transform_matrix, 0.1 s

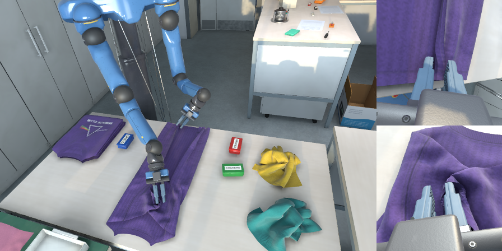R 841 -237 834, 76 -28 -59, -34 -94 0, 17. L 428 59 828, -14 -67 -73, -58 -54 61, 18. Base. Camera 1463 -354 1713, -71 32 -63, 47 88 -8
right matrix: 0.553 -0.341 0.760 0.841 -0.198 -0.940 -0.278 -0.237 0.809 0.004 -0.587 0.834; gripper: 0.017
left matrix: 0.806 -0.575 -0.139 0.428 -0.502 -0.541 -0.675 0.059 0.313 0.614 -0.725 0.828; gripper: 0.018
base: 0.000 0.000 0.000

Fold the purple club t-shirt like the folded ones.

right matrix: 0.553 -0.341 0.760 0.842 -0.198 -0.940 -0.278 -0.236 0.809 0.004 -0.588 0.835; gripper: 0.022
left matrix: 0.790 -0.602 -0.117 0.430 -0.522 -0.560 -0.644 0.060 0.322 0.569 -0.756 0.830; gripper: 0.022
